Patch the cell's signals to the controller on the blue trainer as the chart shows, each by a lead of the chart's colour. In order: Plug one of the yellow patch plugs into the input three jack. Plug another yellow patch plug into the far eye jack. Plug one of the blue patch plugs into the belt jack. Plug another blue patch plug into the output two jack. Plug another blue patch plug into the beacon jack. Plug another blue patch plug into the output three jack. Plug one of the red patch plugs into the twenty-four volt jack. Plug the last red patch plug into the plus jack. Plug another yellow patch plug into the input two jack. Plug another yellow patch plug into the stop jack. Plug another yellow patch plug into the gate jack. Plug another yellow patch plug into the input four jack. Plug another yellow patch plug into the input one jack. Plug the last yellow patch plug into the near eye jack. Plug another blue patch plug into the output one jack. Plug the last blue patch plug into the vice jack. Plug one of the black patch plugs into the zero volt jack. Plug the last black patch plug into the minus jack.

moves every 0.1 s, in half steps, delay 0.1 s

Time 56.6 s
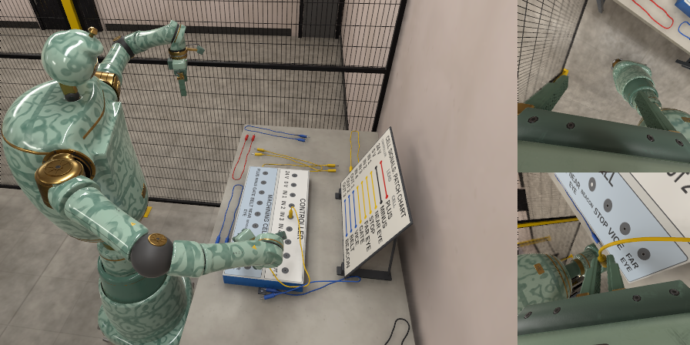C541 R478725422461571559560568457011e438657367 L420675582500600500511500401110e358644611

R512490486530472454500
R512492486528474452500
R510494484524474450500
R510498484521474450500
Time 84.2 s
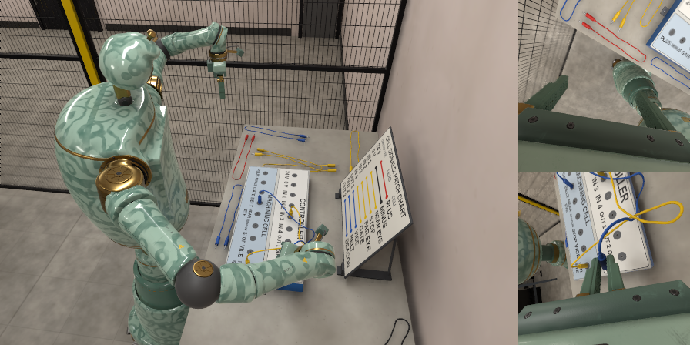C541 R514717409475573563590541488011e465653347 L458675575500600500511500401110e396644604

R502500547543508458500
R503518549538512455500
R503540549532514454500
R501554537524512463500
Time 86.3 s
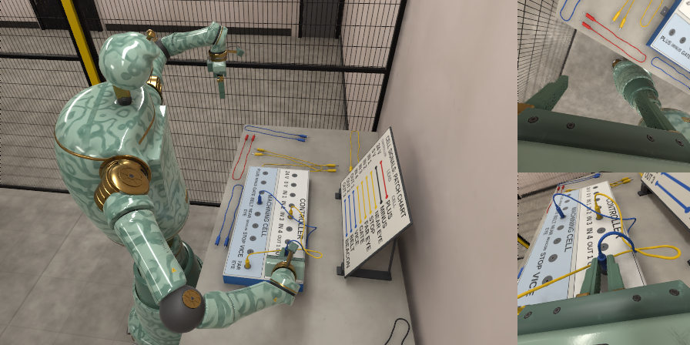C541 R516734424513546588599500486011e455671344 L458675575500600500511500401110e396644604

hold
hold
R501508502
R500514500497500500500
R500512500
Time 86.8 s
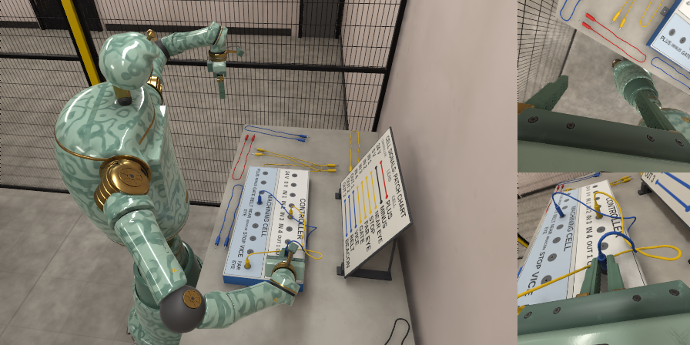C541 R516735424513547588599500486011e455672344 L458675575500600500511500401110e396644604

hold
hold
R500514500496500501500
R500518500
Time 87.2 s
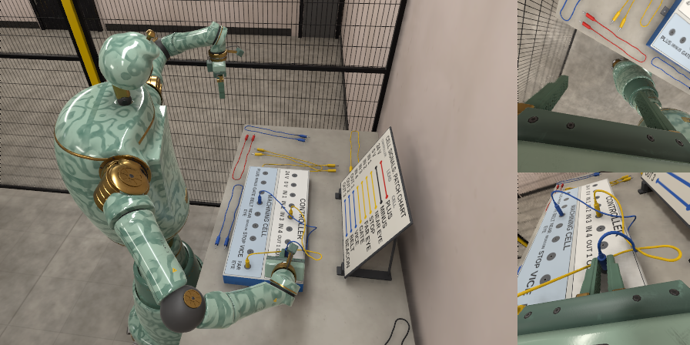C541 R516735424513547587599500486011e455672345 L458675575500600500511500401110e396644604

hold
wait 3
R500506500
R500502500500500500500
R500498500502500499500
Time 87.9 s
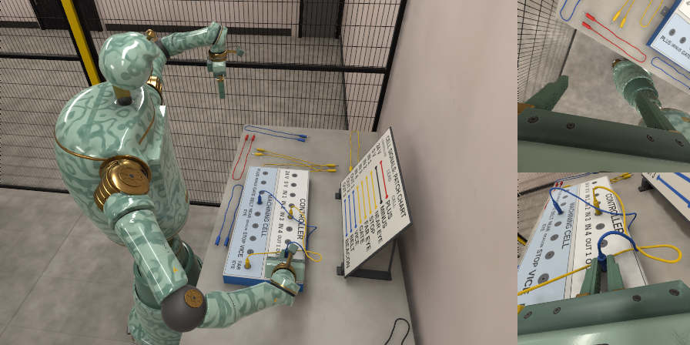C541 R516736425513548587599500486011e455672345 L458675575500600500511500401110e396644604

R500496500
hold
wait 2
R500498500503500500510
hold
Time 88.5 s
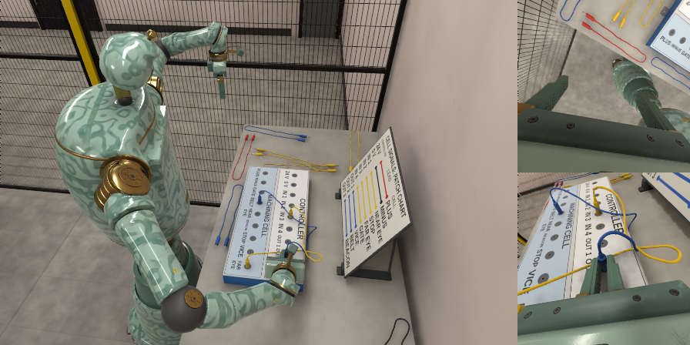C541 R516736425513547587599499486011e455672345 L458675575500600500511500401110e396644604

R500502500
hold
R499498496
R494478474
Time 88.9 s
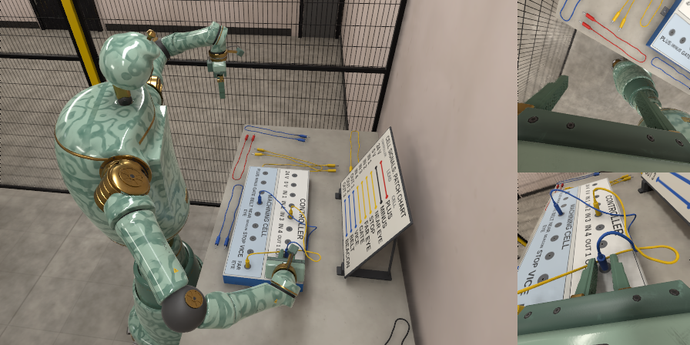C541 R516736425513546588599500486021e455673345 L458675575500600500511500401110e396644604

R492452455
R492420461
R493394478500500500495
R489382486501496504500
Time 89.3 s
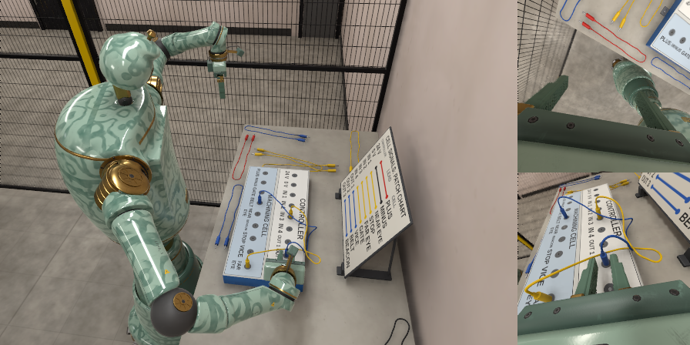C541 R515726418513546588599500486021e451666340 L458675575500600500511500401110e396644604

R480384485502492512500
R467396491503480526500
R456414499501470540500
R453444512495464548500e546486522
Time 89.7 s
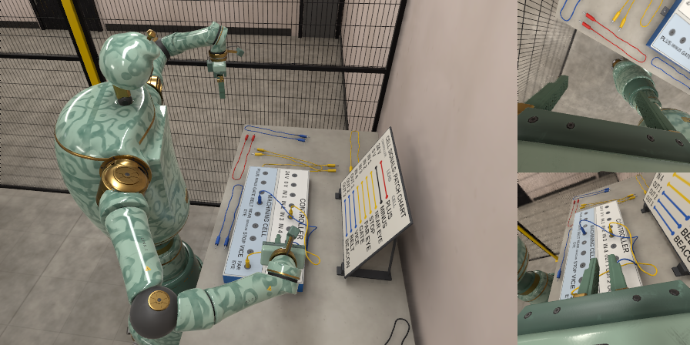C541 R509700415498547588599512495016e447655336 L458675575500600500511500401110e396644604

R454472519487460548500e563490534
R453488524479460545500
R454494526473460540500
R456496528463462534500
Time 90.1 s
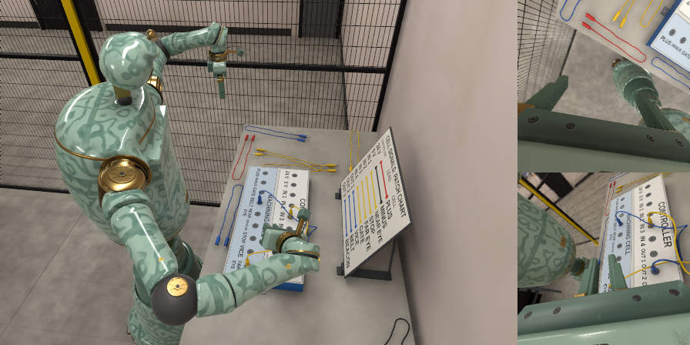C541 R499694419460549577588545517016e460654343 L458675575500600500511500401110e396644604

R456498528457464529500
R457498529452466520500
R457500529447468514500
R460502530445472505500
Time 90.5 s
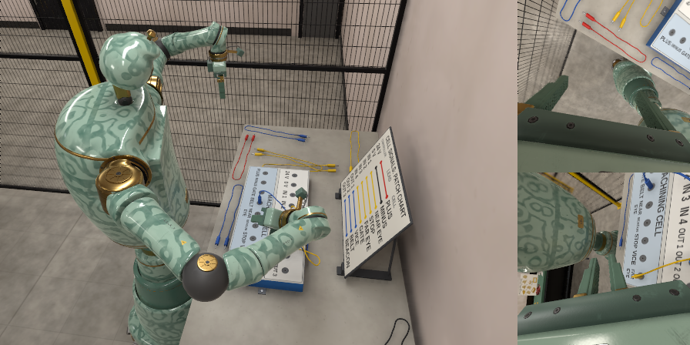C541 R491694424435557551573565520016e470651352 L458675575500600500511500401110e396644604

R461502528443474496500
R461504528443478489500
R461504528444482484500
R464506529447484475500
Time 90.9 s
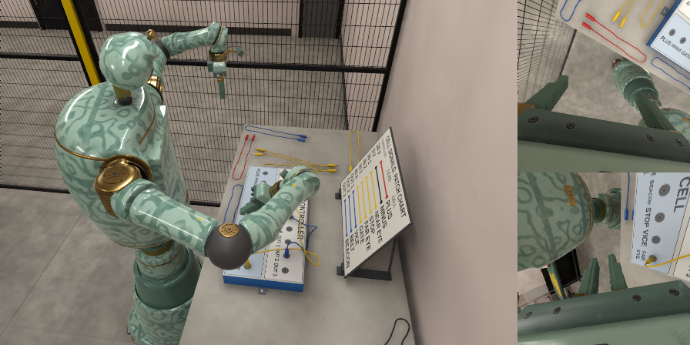C541 R482695430430571511571570505016e480644365 L458675575500600500511500401110e396644604

R464508529448486470500
R464510529450490463500
R466512527456492458500
R468518528461494454500
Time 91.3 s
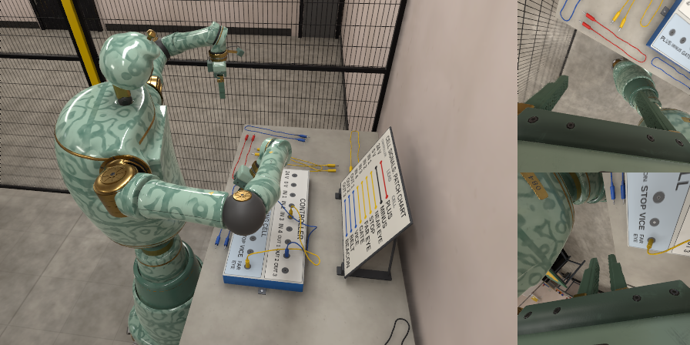C541 R475697437447581474585551488016e487638381 L458675575500600500511500401110e396644604

R468528528464496452500
R467542529469496448500
R468558528475496446500
R473580524480498449500
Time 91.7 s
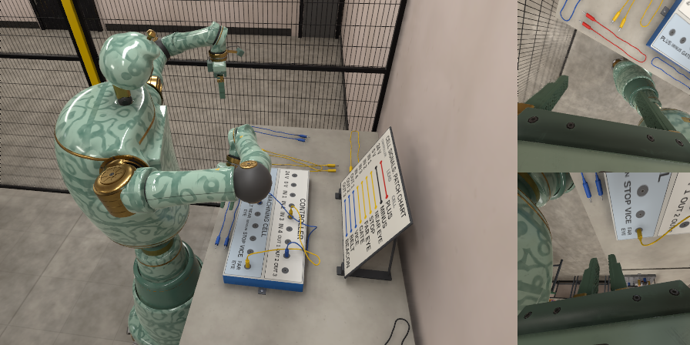C541 R468703443479584450597514482016e491635402 L458675575500600500511500401110e396644604

R476600521486498457500
R482612516492498468500
R487612513497498480500
R492598506498498488500
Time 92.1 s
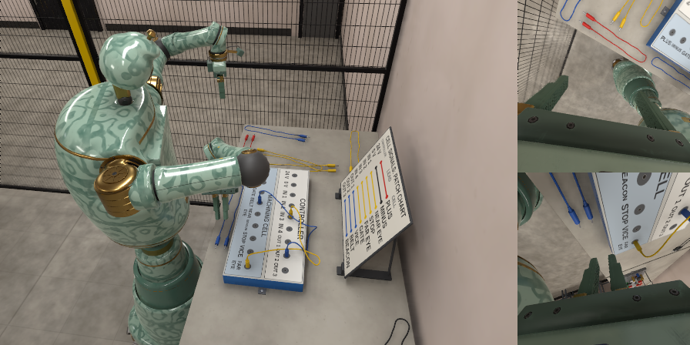C541 R462727448507579439596479484016e489651426 L458675575500600500511500401110e396644604

R494576502
R498540501
R500512500
hold
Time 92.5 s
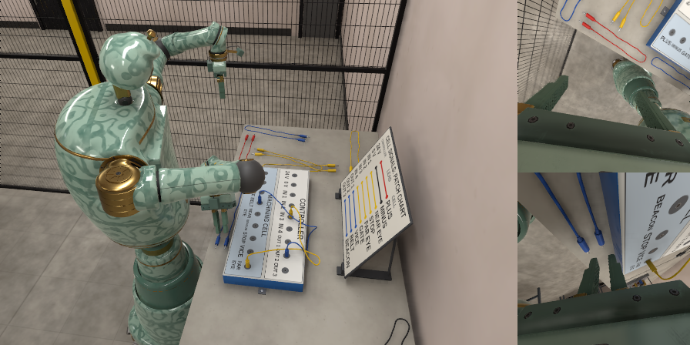C541 R461740449510578439596475484016e487658429 L458675575500600500511500401110e396644604

hold
R502510499500502500503
R503522498
R503530498
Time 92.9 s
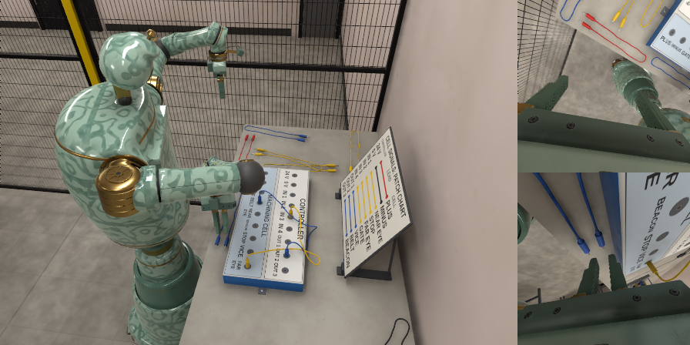C541 R462742449510579439596476484019e487660429 L458675575500600500511500401110e396644604

R505530496498502501500
R504526499
R504522499
R503518498
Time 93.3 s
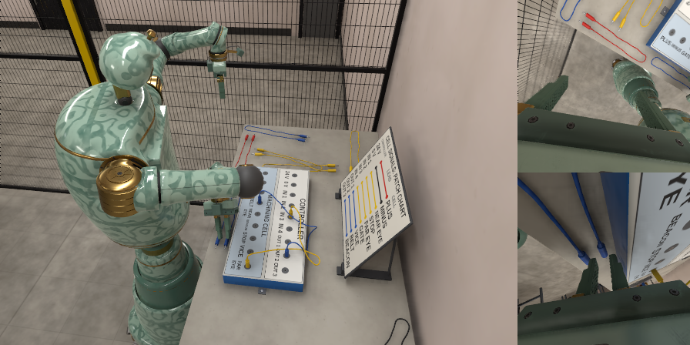C541 R463747449508578438596476483019e486663429 L458675575500600500511500401110e396644604

R502510499
R500504500
hold
R500500500
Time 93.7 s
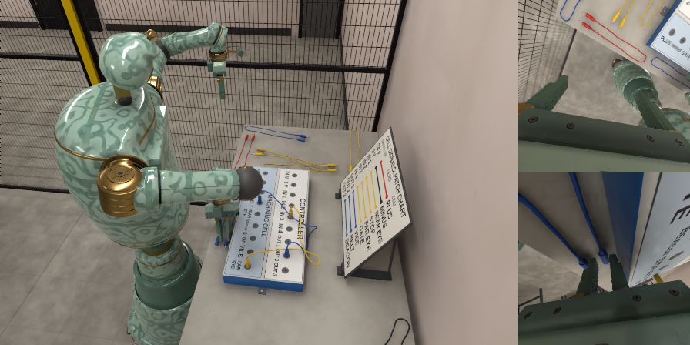C541 R463750448509578438596476483019e486665429 L458675575500600500511500401110e396644604

hold
hold
R502504499499500498500
R503506500497498500480
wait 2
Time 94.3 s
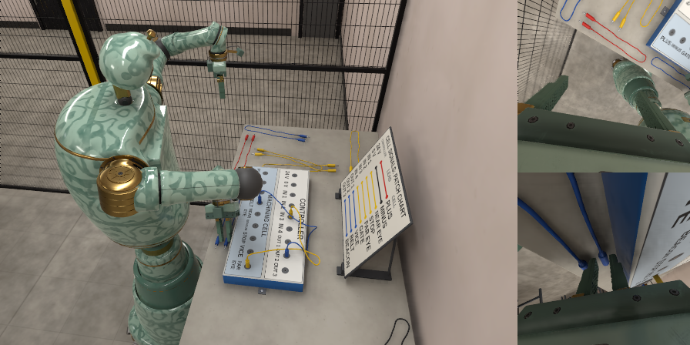C541 R463750448509578438596476484012e485665430 L458675575500600500511500401110e396644604

R499502498
hold
hold
R499478498
R497450500
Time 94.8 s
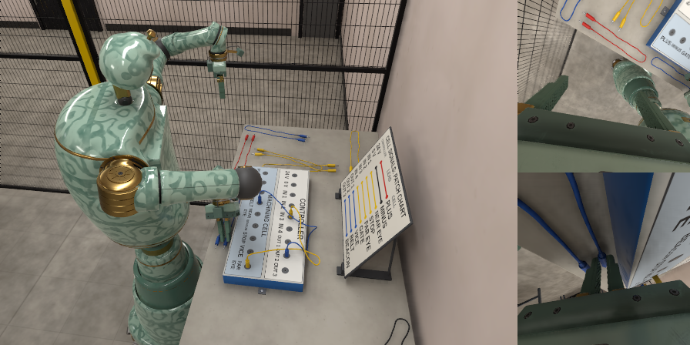C541 R463750448509577437596476484011e485665430 L458675575500600500511500401110e396644604

R494418499e514448489
R492396499498502501500
R490388503505502509500
R491396507513500520500
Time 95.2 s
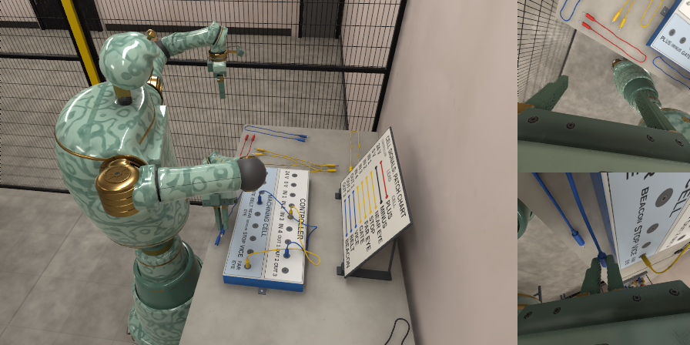C541 R462729449507579439596478483011e489650426 L458675575500600500511500401110e396644604

R498430507523498533500
R508468507535498541500
R515490506542500543500
R519496505545500538500
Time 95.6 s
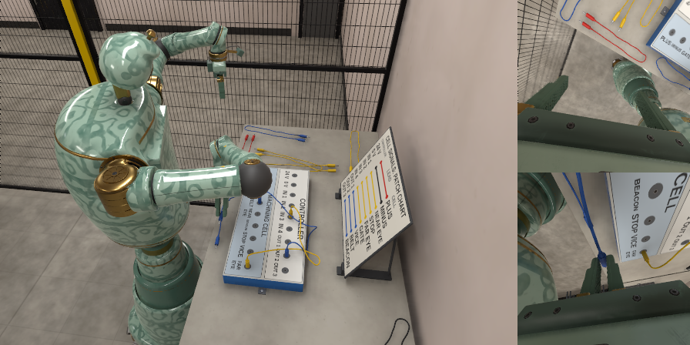C541 R463719450489589456599504483011e491645413 L458675575500600500511500401110e396644604

R519496505549502533500e490538381
R521492507552504527500
R524490504556506522500
R527490504556508516500
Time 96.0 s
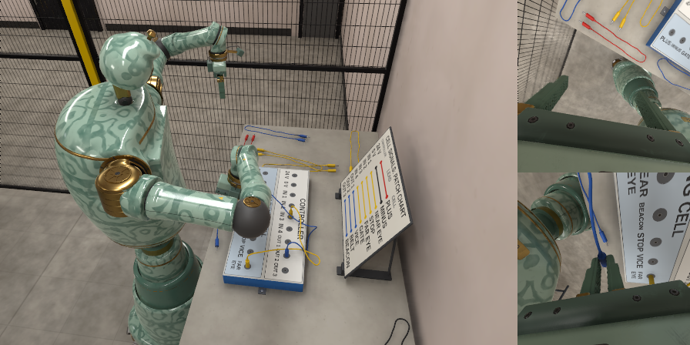C541 R469718452465594496594534490011e488654382 L458675575500600500511500401110e396644604

R528492506557510511500
R531492506558512502500
R532486505557514495500
R532478505555516489500
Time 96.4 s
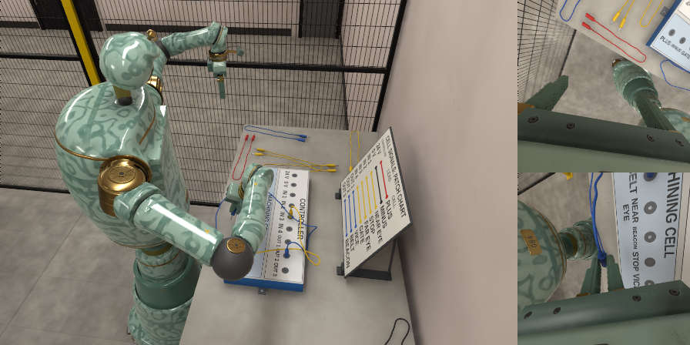C541 R475716453463587533592539498011e480660366 L458675575500600500511500401110e396644604

R532474505553520483500
R533474507551522477500
R536484507546522468500
R538502506541522465500
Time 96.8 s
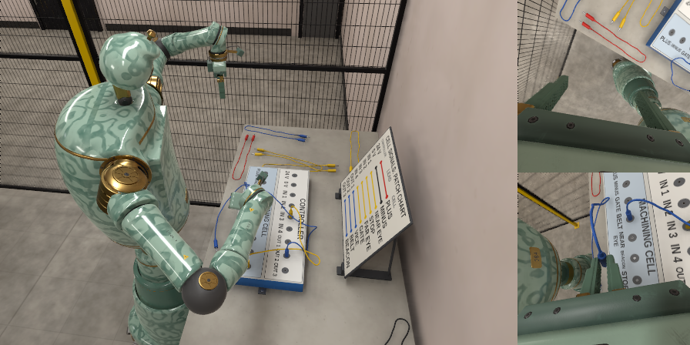C541 R482711453483572567597526497011e466666351 L458675575500600500511500401110e396644604

R535540505534522463500
R531572506527520466500
R518580504515512478500
R507572502507506489500
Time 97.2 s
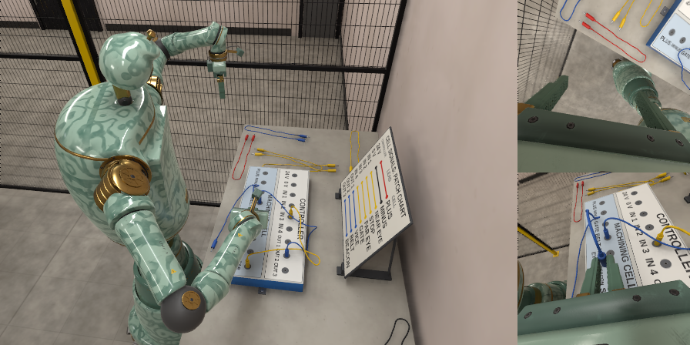C541 R490721454510556582599503487011e455673345 L458675575500600500511500401110e396644604

R501544502502502496500
hold
hold
hold
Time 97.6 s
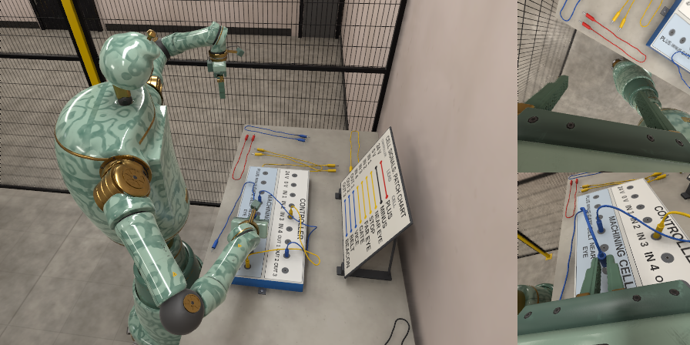C541 R490728454513555583599500485011e453677346 L458675575500600500511500401110e396644604

R498508504
R499518506
R500518503
R500512500
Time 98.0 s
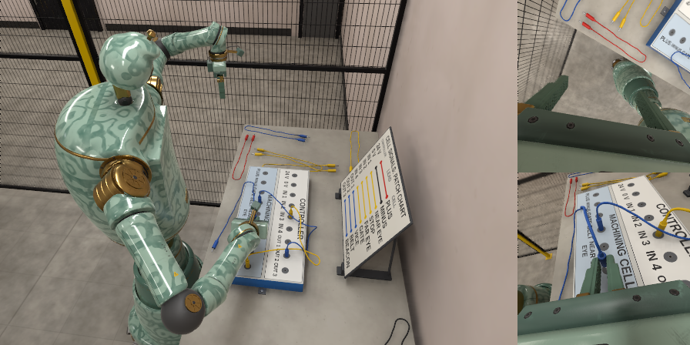C541 R490731455512555583599500485011e453679347 L458675575500600500511500401110e396644604

R500510500
R498510501
R500510500
R499512498
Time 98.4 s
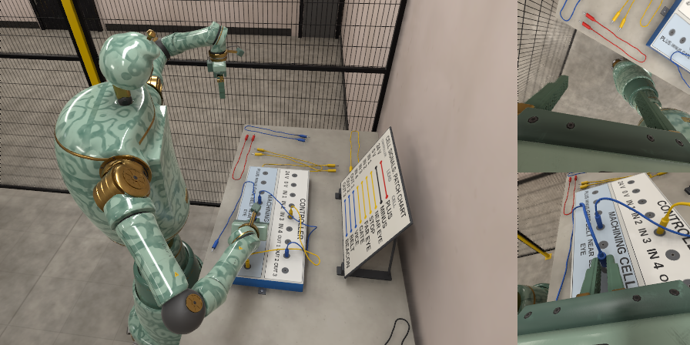C541 R490733455513554583599500485011e453680347 L458675575500600500511500401110e396644604

hold
hold
hold
R500512500
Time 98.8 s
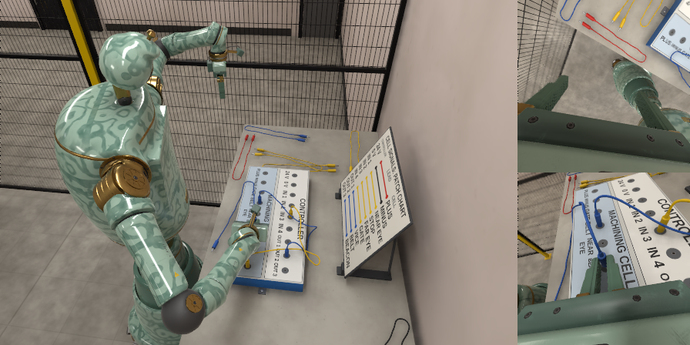C541 R490734455513554583599499485011e453680347 L458675575500600500511500401110e396644604

R497518500497500500500
R497512500497500500500
R499510498
R499510498497500502500
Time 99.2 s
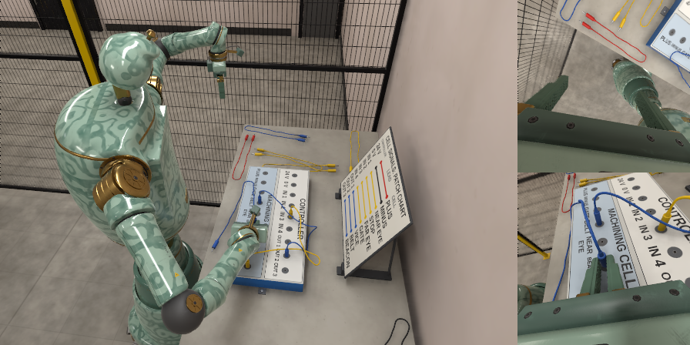C541 R490735455513554583599499485011e453681348 L458675575500600500511500401110e396644604

R499508498
hold
R499508498
R499514498496500501500
R499518498494500502500
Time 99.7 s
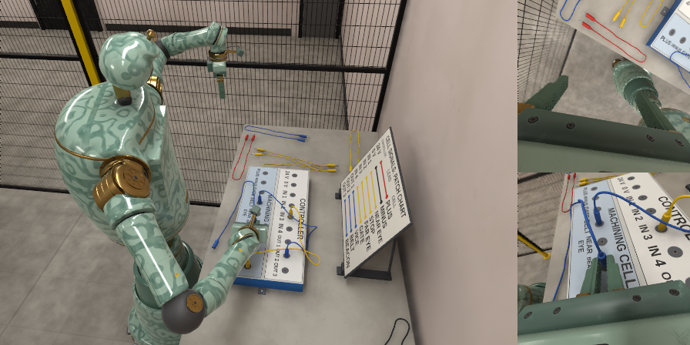C541 R490735455513555583599499485011e453681348 L458675575500600500511500401110e396644604

R499518498
hold
hold
hold
R499506498498500501500
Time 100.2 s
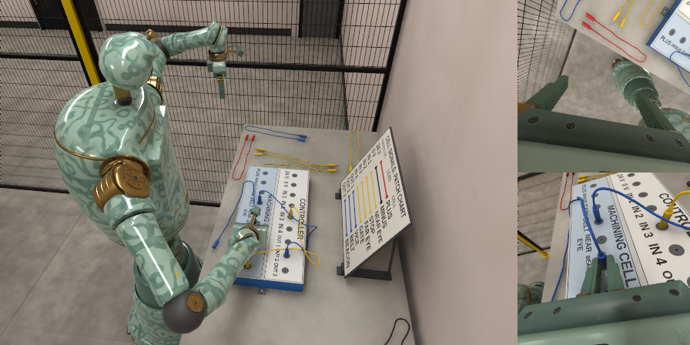C541 R490736455513556582599499485011e453681348 L458675575500600500511500401110e396644604

R499500498501500502500
R499498498
R499494498500500500500
R497494500502500499500
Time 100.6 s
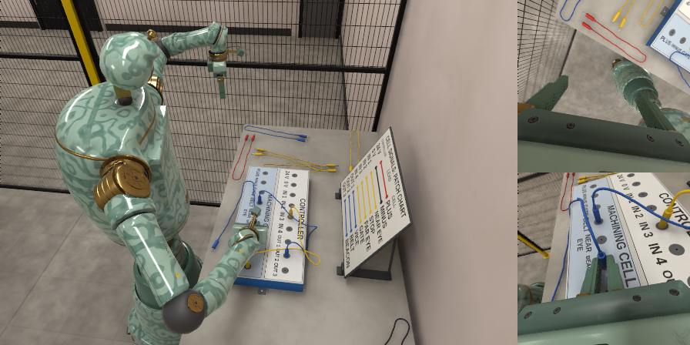C541 R490736455513555582599500485011e453681348 L458675575500600500511500401110e396644604

hold
R498494501
hold
hold
R498496501
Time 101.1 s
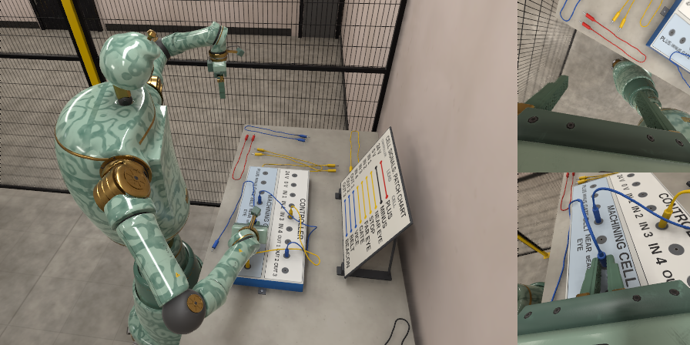C541 R490736455513555582599499485011e453681348 L458675575500600500511500401110e396644604

R498498501503500500510
hold
hold
R499502498
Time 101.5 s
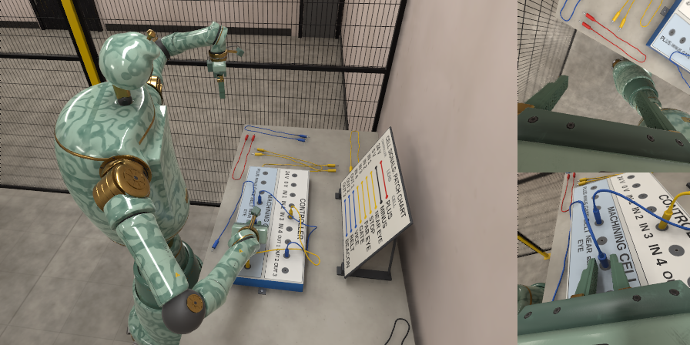C541 R490736455513554583599500485021e453681348 L458675575500600500511500401110e396644604

R498498494
R496476475
R494446457
R493414462e483436460
